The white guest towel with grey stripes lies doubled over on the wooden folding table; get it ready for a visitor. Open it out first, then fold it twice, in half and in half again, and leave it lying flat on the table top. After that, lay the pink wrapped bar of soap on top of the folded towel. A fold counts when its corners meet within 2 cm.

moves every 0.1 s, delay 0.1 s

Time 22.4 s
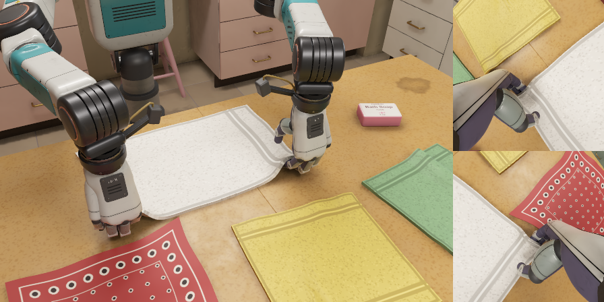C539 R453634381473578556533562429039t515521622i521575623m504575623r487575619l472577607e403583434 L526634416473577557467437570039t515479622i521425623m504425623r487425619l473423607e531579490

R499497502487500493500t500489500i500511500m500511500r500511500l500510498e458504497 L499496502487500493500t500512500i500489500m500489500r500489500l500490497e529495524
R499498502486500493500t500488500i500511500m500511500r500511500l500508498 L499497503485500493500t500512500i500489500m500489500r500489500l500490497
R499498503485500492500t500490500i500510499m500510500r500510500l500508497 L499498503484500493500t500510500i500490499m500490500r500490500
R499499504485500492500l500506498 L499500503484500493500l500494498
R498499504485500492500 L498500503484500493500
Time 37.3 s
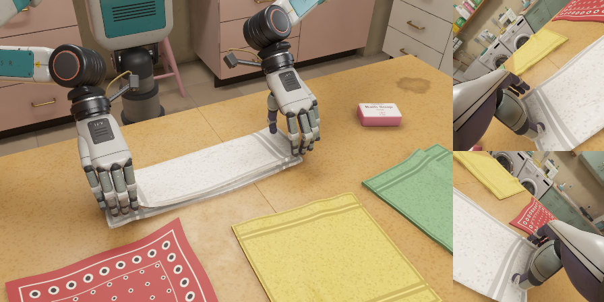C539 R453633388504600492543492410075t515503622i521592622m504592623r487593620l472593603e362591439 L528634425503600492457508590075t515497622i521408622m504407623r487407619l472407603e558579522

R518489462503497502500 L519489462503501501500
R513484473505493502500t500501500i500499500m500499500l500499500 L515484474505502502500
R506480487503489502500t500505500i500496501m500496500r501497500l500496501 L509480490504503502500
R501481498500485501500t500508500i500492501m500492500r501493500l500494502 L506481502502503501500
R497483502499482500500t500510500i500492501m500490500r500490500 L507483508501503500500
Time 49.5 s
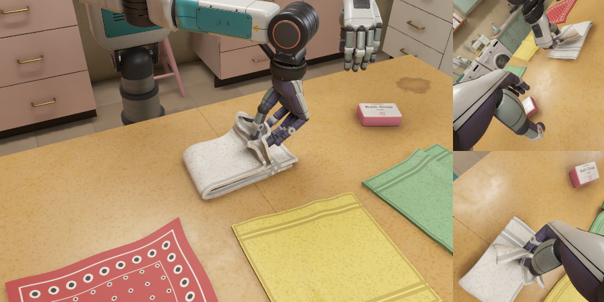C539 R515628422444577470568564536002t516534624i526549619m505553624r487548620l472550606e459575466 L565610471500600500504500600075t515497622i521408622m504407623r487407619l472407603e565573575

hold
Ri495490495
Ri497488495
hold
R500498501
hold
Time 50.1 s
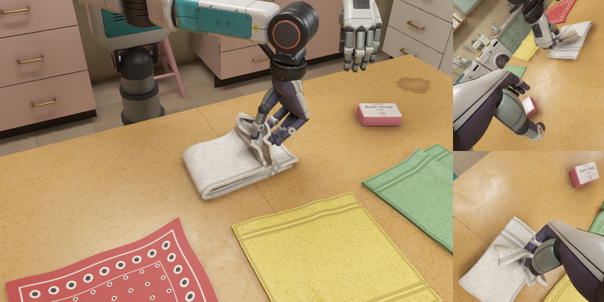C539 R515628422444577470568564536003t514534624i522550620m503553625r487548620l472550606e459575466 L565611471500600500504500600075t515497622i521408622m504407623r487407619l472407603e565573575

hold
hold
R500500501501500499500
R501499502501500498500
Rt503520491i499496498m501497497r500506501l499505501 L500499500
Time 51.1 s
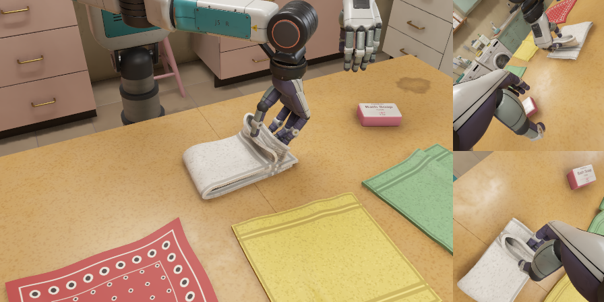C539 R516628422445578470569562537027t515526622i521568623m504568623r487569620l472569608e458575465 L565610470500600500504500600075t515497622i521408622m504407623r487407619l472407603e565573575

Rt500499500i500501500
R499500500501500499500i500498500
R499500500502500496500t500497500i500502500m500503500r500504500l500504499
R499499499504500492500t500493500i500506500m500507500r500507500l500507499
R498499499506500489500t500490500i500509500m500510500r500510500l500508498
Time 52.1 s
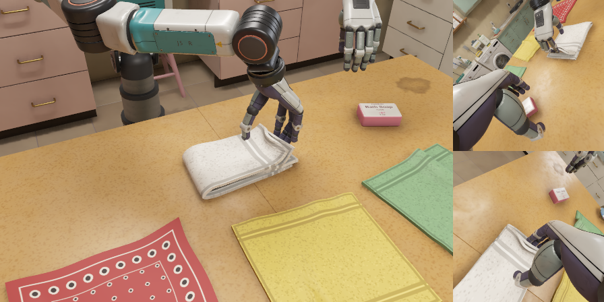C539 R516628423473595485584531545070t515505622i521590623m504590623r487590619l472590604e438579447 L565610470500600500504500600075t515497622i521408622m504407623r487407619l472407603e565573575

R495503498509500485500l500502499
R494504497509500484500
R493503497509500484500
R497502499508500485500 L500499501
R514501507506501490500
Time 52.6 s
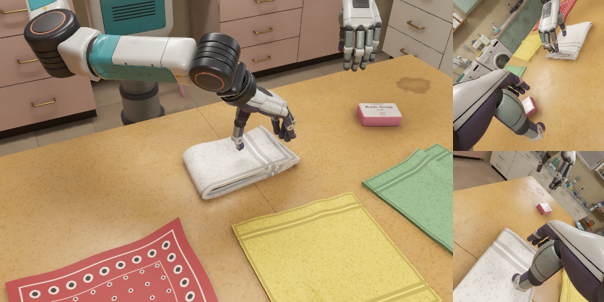C539 R515630422502600501588498548075t515502622i521592622m504592623r487593619l472593603e422588440 L565610471500600500504500600075t515497622i521408622m504407623r487407619l472407603e565573576

R530499516503501495500 L500500499
R535497522503500495500
R529497522504500493500e515505509
R519497520504500492500e505506504
R512498517503500493500 L499499500
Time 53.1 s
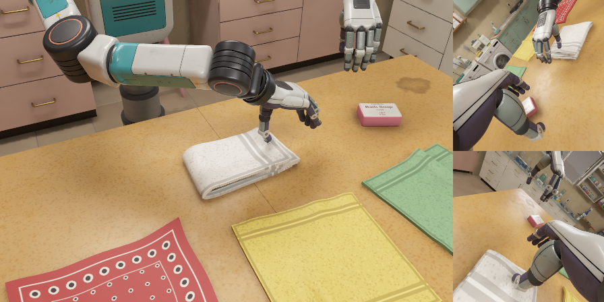C539 R530629431516598509587482546075t515502622i521592622m504592623r487593619l472593603e428592443 L565611470500600500504500600075t515497622i521408622m504407623r487407619l472407603e565573575

R507504511502500495500 L500500501
R502510504
R499509501
R499502500
R500490500
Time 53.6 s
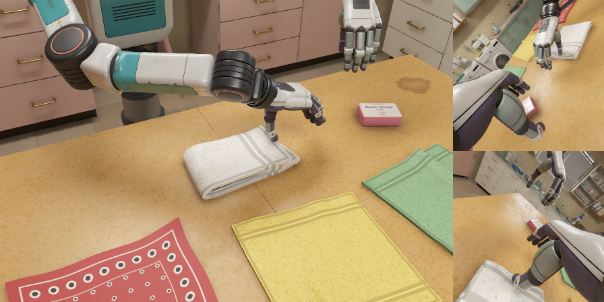C539 R532632435522597511586475546075t515502622i521592622m504592623r487593619l472593603e427597444 L565611471500600500504500600075t515497622i521408622m504407623r487407619l472407603e565573575

R499480500500500501500
R495471501499504503500
R491466500498509505500
R486465499497512506500e481472487
R482469498497514506500e477471487
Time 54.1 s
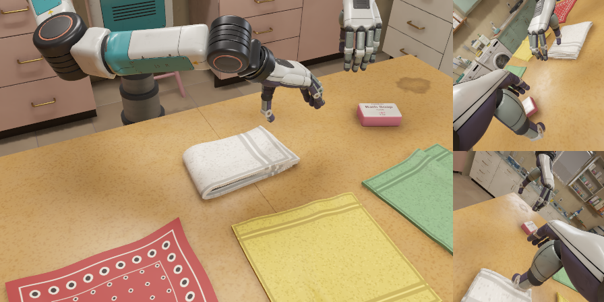C539 R529619435517598507591481538075t515502622i521592622m504592623r487593619l472593603e425590441 L565611471500600500504500600075t515497622i521408622m504407623r487407619l472407603e565573575

R476477496499515505500e473481488
R471485494500515504500e470490489
R467489491501516504500
R463488490501516503500
R459490488500515503500
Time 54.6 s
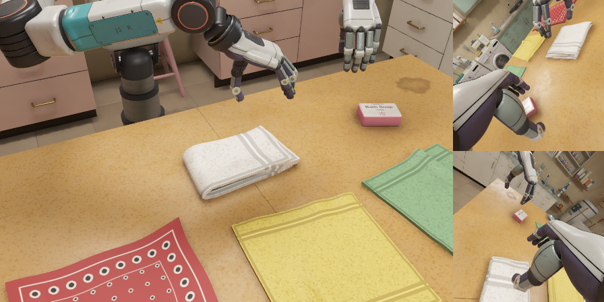C539 R512608430510600502599490507075t515502622i521592622m504592623r487593619l472593603e404579434 L565611471500600500504500600075t515497622i521408622m504407623r487407619l472407603e565574575

R457493486500515504500
R456493486500515504500
R455494486500513503500e460491500
R455496485501512503500e461492502
R455497484501512503500e462496504
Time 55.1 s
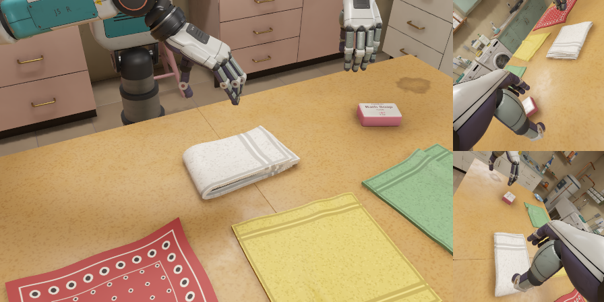C539 R489605423504600500598496483075t515502622i521592622m504592623r487593619l472593603e386575433 L565611471500600500504500600075t515497622i521408622m504407623r487407619l472407603e565574575

R456498485500511503500e462497506
R460498486500510502500 L499499500
R467499488500508502500
R474500491500506502500
R485499495
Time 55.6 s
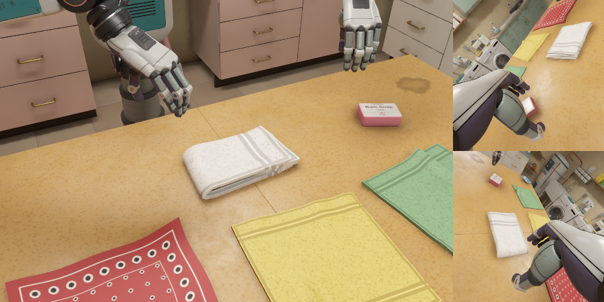C539 R468604416501600500593499464075t515502622i521592622m504592623r487593619l472593603e367574436 L565611471500600500504500600075t515497622i521408622m504407623r487407619l472407603e565573575

hold
hold
hold
hold
L508506493
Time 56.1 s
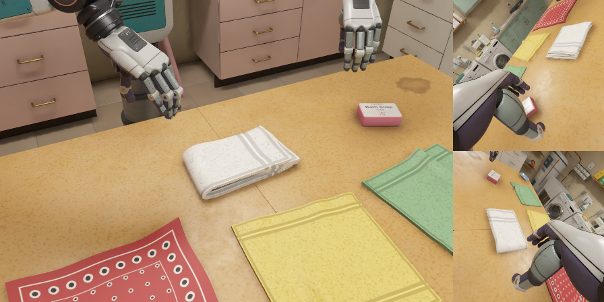C539 R465604415500600500593500463075t515502622i521592622m504592623r487593619l472593603e364574437 L565610471500600500504500600075t515497622i521408622m504407623r487407619l472407603e565573575

L516512485t500503500i500497500m500497500r500497500l500498499
L522517480500499500500
L524518478t500502500i500498500m500498500r500498500
L523517479500499499500
L521516480
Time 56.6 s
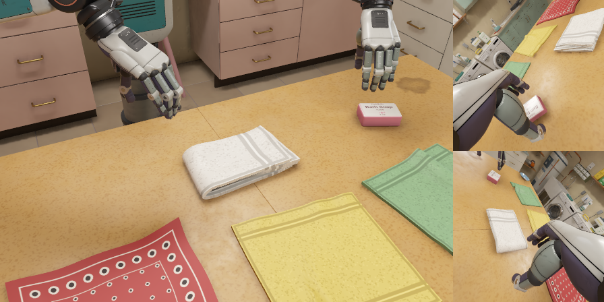C539 R465604415500600500593500463075t515502622i521592622m504592623r487593619l472593603e364574437 L575618461499600500503500600080t515500622i521405622m504405623r487404619l472406602e566575567

L517512484499499499500
L512508490499499500500
R499499502 L506503496
hold
hold
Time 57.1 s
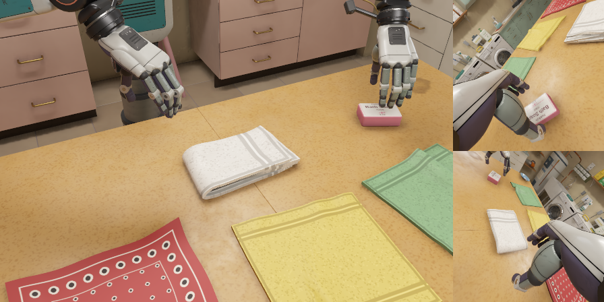C539 R466604416500600500593500463075t515502622i521592622m504592623r487593619l472593603e364574437 L582624455499600500502500600080t515500622i521405622m504405623r487404619l472406602e566576558

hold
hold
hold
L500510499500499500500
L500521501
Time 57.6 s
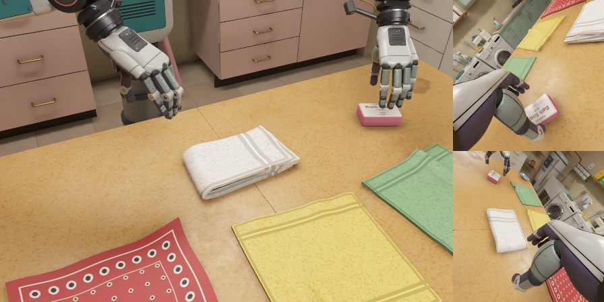C539 R465604415500600500593500463075t515502622i521592622m504592623r487593619l472593603e364574437 L582624454500600500501500600080t515500622i521405622m504405623r487404619l472406602e566577558

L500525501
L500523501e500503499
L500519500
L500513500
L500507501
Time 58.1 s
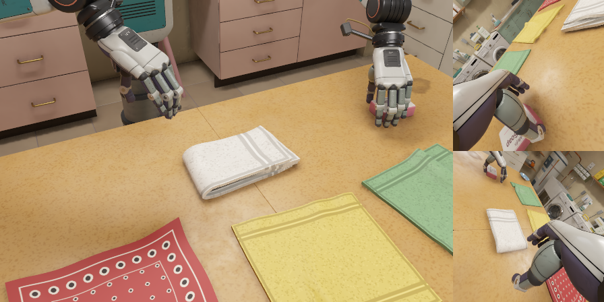C539 R466604415500600500593500463075t515502622i521592622m504592623r487593619l472593603e364574437 L582637455500600500501500600080t515500622i521405622m504405623r487404619l472406602e566579558

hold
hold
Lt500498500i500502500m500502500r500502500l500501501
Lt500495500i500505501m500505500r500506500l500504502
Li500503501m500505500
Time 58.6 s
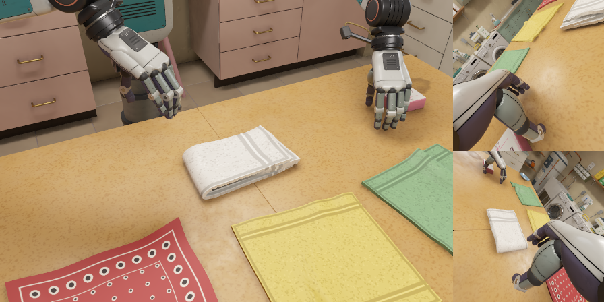C539 R466604415500600500593500463075t515502622i521592622m504592623r487593619l472593603e364574437 L582637455500600500501500600078t515499622i521406622m504406623r487405619l472406602e566580558

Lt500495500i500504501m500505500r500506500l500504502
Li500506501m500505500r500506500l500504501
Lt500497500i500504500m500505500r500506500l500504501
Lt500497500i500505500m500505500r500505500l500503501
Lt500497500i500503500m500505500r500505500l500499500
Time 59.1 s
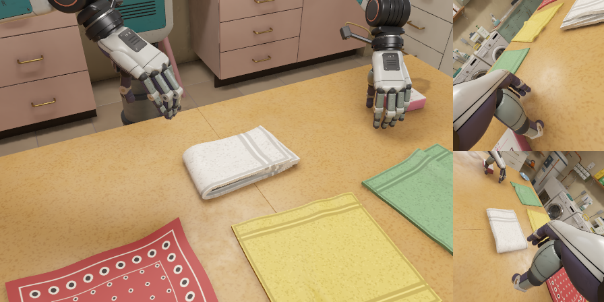C539 R465604415500600500593500463075t515502622i521592622m504592623r487593619l472593603e364574437 L582637455500600500501500600064t515493622i521414623m504414623r487415619l472413605e566580558

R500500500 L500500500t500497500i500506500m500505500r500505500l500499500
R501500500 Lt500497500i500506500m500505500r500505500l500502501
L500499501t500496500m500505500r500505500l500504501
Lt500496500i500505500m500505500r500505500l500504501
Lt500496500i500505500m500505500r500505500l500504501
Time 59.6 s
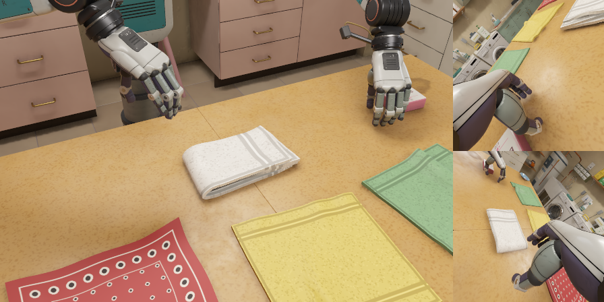C539 R466604415500600500593500463075t515502622i521592622m504592623r487593619l472593603e364574437 L582637455500600500501500600052t515488622i521421623m504421623r487422619l472415606e566580558

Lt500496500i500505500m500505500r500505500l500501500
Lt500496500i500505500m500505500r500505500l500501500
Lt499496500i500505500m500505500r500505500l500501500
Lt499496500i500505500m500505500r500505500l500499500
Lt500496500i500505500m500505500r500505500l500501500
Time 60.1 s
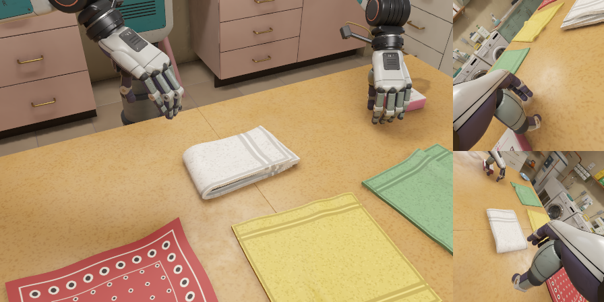C539 R466604415500600500593500463075t515502622i521592622m504592623r487593619l472593603e364574437 L582637455500600500501500600038t515482622i521429623m504429623r487430619l472418606e566580558

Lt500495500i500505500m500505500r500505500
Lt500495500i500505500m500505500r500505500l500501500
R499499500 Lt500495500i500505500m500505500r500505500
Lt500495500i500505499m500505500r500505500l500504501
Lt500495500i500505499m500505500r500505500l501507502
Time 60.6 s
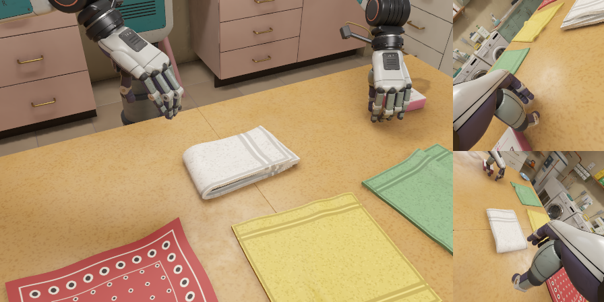C539 R466604415500600500593500463075t515502622i521592622m504592623r487593619l472593603e364574437 L582637455500600500501500600024t515476622i521436623m504437623r487438619l472419606e566580558

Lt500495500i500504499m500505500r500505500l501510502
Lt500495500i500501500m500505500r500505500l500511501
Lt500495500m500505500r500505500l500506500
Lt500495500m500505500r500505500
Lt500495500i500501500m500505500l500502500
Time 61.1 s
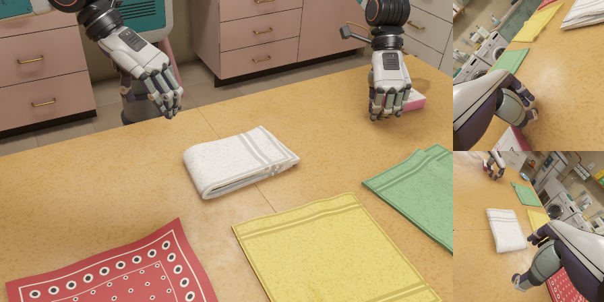C539 R465604415500600500593500463075t515502622i521592622m504592623r487593619l472593603e364574437 L582637455500600500501500600011t515468622i521440622m504444623r487445619l472431608e566580558

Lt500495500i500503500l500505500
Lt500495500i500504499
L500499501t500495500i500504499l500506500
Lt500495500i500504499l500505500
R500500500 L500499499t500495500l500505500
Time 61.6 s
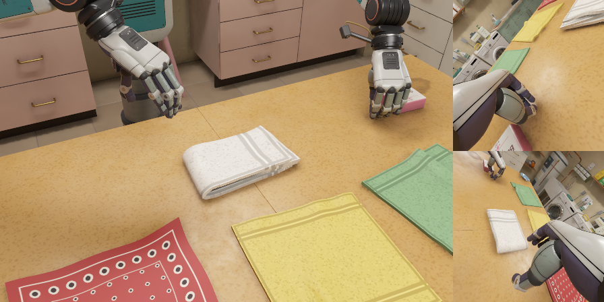C539 R466604416500600500593500463075t515502622i521592622m504592623r487593619l472593603e364574437 L582637455500600500501500600000t515461622i521444621m504449623r487448619l472437608e566580558

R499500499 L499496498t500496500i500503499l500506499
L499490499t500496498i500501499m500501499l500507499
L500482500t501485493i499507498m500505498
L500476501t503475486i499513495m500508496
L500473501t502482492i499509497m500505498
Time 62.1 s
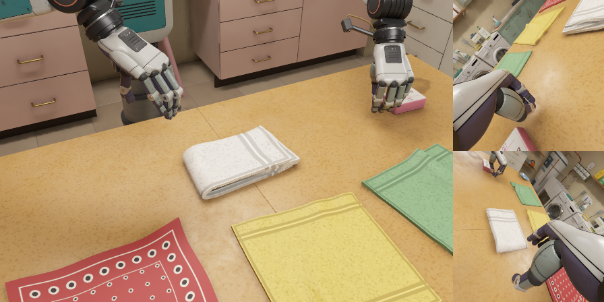C539 R465604415500600500593500463075t515502622i521592622m504592623r487593619l472593603e364574437 L582632454500600500501500600000t515455621i521446621m504450622r487448619l472446607e566579558

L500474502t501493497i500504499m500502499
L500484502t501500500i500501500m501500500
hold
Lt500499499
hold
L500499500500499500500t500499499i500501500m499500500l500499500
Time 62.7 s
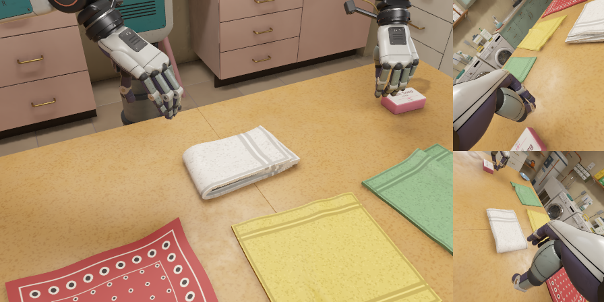C539 R466604415500600500593500463075t515502622i521592622m504592623r487593619l472593603e364574437 L582623455500600500501500600000t515456621i521446621m504450623r487448619l472447607e566576558

L506500504500496500500t499509502i500491502m499491502r499490502l498490501
L512500509500493500500t499528503i501475503m499474503r499473503l497474500
L517500514500490500500t500540501i500464501m500458500r499464501l499466497
L519499516500489499500t501535500m501466499r501472499l501474496
L521500517500488500500t500522498i499482498l502485496
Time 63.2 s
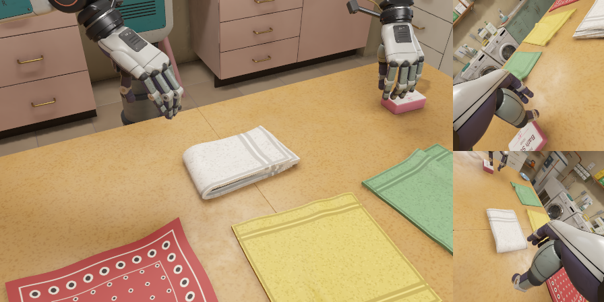C539 R466604415500600500593500463075t515502622i521592622m504592623r487593619l472593603e364574437 L587623458500600500491500600039t514479624i522424624m503426626r486425622l469424607e566576561

L521500517500487500500t501509498m501492498r501490498l502491497
L519500516500489500500t500503499m500497499l501494498
L516499513500491500500
L512499510500492500500i500499500
R500500500 L509500507500494499500
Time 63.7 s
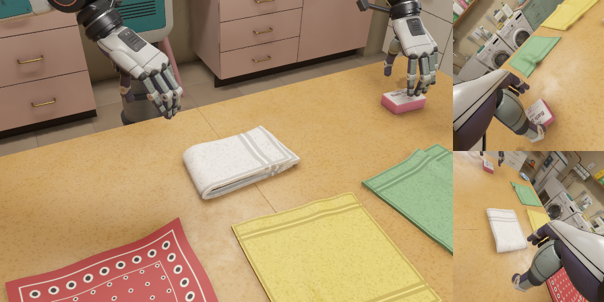C539 R465604415500600500593500463075t515502622i521592622m504592623r487593619l472593603e364574438 L597623466500600500470500595080t515500622i521406622m504405623r487405620l472406602e566576567

R501500500 L505500505
L502499503500499500500
hold
hold
hold
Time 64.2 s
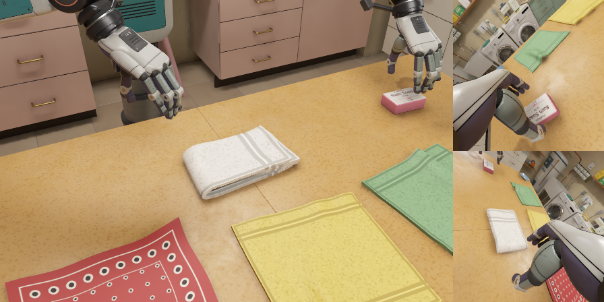C539 R466604415500600500593500463075t515502622i521592622m504592623r487593619l472593603e364574437 L600624468500600500464500593080t515500622i521405622m504405623r487405620l472405602e566576569

hold
hold
L498499499
hold
R499499500
L500499501
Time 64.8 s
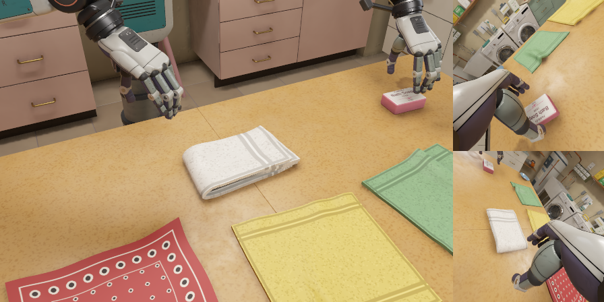C539 R466604415500600500593500463075t515502622i521592622m504592623r487593619l472593603e364574437 L600623468500600500464500593080t515500622i521405622m504405623r487405620l472405602e566576569

hold
L500505501
L500516500e500501500
L500523500e500502499
L500524500e500504499
L500522500e500502499
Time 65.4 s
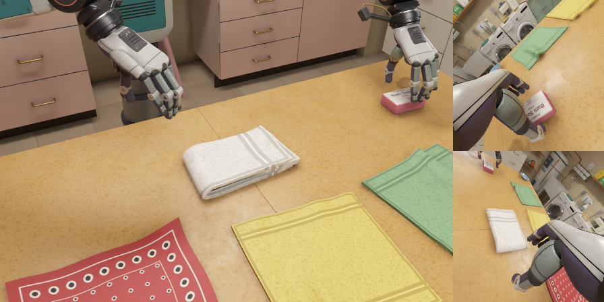C539 R465604415500600500593500463075t515502622i521592622m504592623r487593619l472593603e364574437 L600631468500600500465500593080t515500622i521405622m504405623r487405620l472405602e566577569

L500516500e500504498
L499508501e500504500
L499504501
L500501498
hold
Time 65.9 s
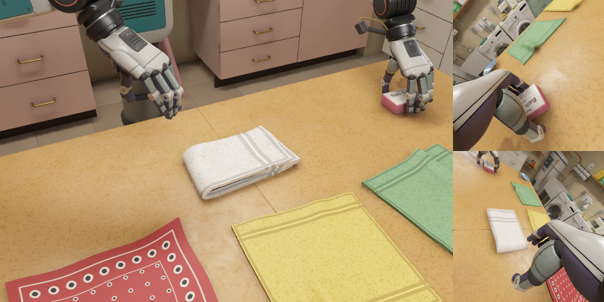C539 R466604415500600500593500463075t515502622i521592622m504592623r487593619l472593603e364574437 L600637468500600500464500593080t515500622i521405622m504405623r487405620l472405602e566579568

L499499500t500497500i500503501m500504500r500503500l500503501
Lt500495500i500505501m500505500r500504500l500504502
Lm500505500r500504500l500503501
R500500501 L500499502t500496500i500505501m500505500r500504500
Lt500497500i500505501m500505500r500505500l501503501
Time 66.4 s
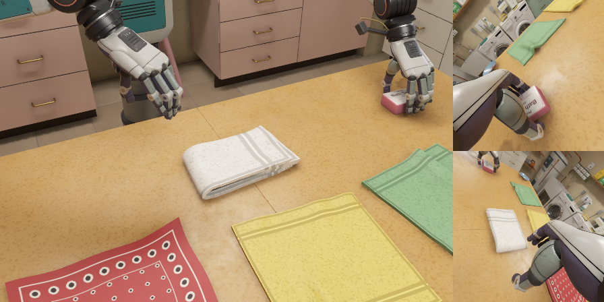C539 R465604415500600500593500463075t515502622i521592622m504592623r487593619l472593603e364574437 L600637468500600500465500594071t515496622i521410623m504410623r487409620l472409604e566579568

Lt500497500i500506500m500505500l501504501
Lt500497500i500504500m500505500r500504500
Lt500497500i500503500m500505500r500505500l500502501
Lt500497500i500504500m500505500r500505500l500499500
Lt500497500i500505500m500505500r500505500l500499500
